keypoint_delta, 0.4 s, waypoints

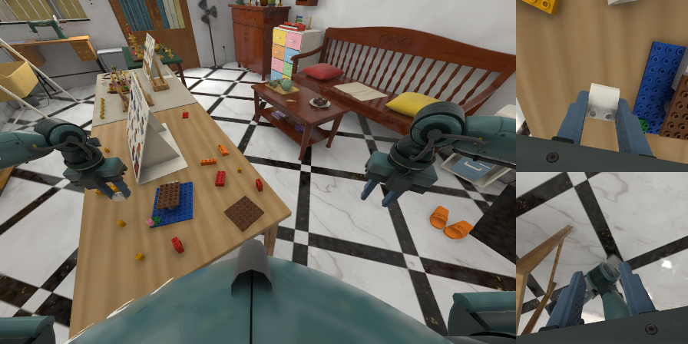R 299 361 256, 0 100 0, 91 0 -43, 39. L -418 417 313, 0 100 1, 98 0 20, 31. Base. Head -1 46. Camera 506, 0 72 69, 100 0 0

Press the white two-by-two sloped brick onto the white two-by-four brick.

R500500500 L514494513470500494530500506
